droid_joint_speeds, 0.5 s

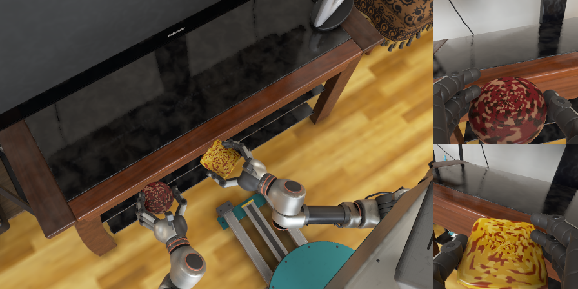R joints -1 2 -47 105 -56 -47 135, 548 -8 693, 96 14 -25, 20 -96 20, 77, tips 0 -56 145, 23 38 146, 0 38 146, -23 51 146. L joints 65 56 -117 110 -49 -50 -156, 597 206 696, 91 -33 -25, -38 -90 -20, 77, tips 0 56 145, 23 -39 146, 0 -39 146, -23 -51 146. Torso joints 511. Base. Camera 259 308 1891, 26 -26 -93, -71 -70 0

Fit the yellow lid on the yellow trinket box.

[0.02, -0.08, -0.02, -0.15, -0.12, 0.04, 0.11, 0.51, 0.000, -0.002, -0.001, 0.000, 0.003, 0.000, 0.000, 0.003, 0.000, 0.000, 0.000, 0.000, -0.07, -0.07, -0.01, -0.01, -0.01, -0.09, 0.00, 0.51, 0.000, 0.000, 0.000, 0.000, -0.002, 0.000, 0.000, -0.002, 0.000, 0.000, 0.000, 0.000, 0.001, 0.000, 0.000, 0.000]
